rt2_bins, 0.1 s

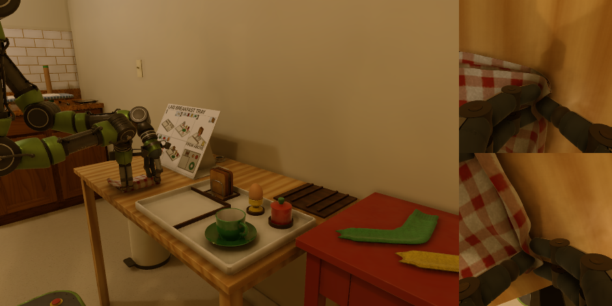R 399 -137 791, 0 0 -100, -35 -93 0, 0, tips 0 -9 144, 12 3 145, -12 3 146. L 513 -132 791, 0 0 -100, 1 -100 0, 0, tips 0 9 145, 12 -4 147, -12 -3 146. Base. Camera -33 -1179 1201, 64 72 -27, 74 -67 -2

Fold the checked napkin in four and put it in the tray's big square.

0 129 131 137 128 128 128 255 128 128 128 128 128 128 128 128 128 128 132 137 128 128 128 255 128 128 128 128 128 128 128 128 128 128 128 128
